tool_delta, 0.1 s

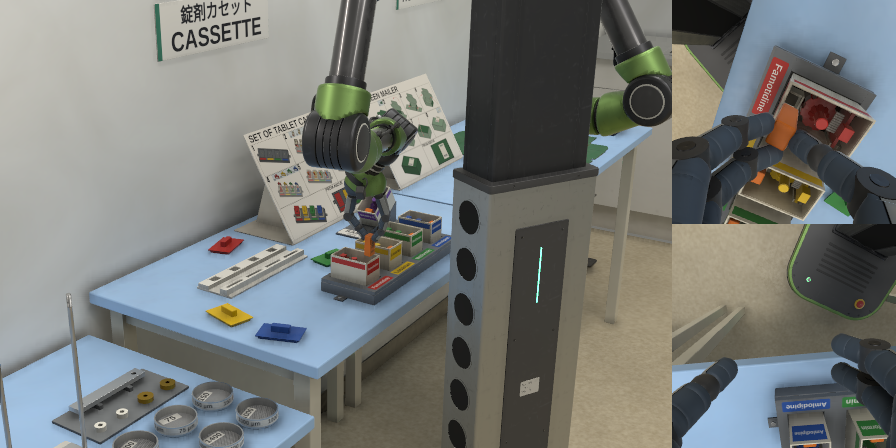R 399 706 2049, -1 100 -1, -55 -1 -84, 68, tips 0 -43 145, 12 42 147, -12 42 147. L 73 716 1879, 9 100 -2, -96 9 25, 6, tips 0 11 145, 12 -15 147, -12 -7 146. Base. Camera 860, 0 35 94, 100 0 0

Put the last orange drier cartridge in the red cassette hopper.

R500500500500500500501t500500500i500500500m500500500 L499501502502502497494t500495498i500507498m500502499 B500500500
